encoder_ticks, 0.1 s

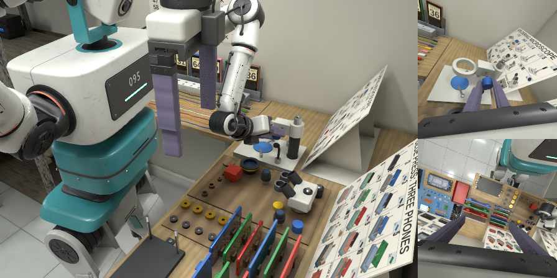R joints 157 35 -125 89 -39 103 -137, 383 -217 1256, 0 0 -100, 0 100 0, 128. L joints 114 11 -143 120 69 -95 22, 451 295 934, 46 74 -50, 84 -17 52, 29. Torso joints 367. Base. Camera 551 -603 1503, -29 78 -55, 94 33 -2
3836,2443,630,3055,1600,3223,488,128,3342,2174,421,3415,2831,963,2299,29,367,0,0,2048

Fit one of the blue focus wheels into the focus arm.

3836,2443,630,3055,1600,3224,487,128,3344,2178,418,3416,2829,966,2296,17,367,0,0,2048
